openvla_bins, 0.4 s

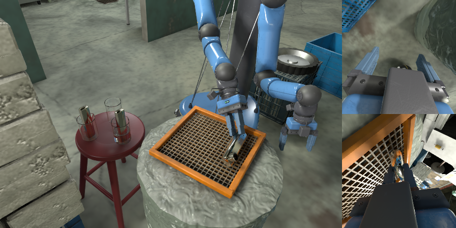R 232 62 864, 13 97 -22, 66 -25 -71, 24. L 492 130 976, 3 87 48, -100 -2 9, 94. Camera 1303, 0 -78 -63

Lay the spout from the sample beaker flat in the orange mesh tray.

128 130 130 129 128 128 119 128 128 128 128 128 128 255
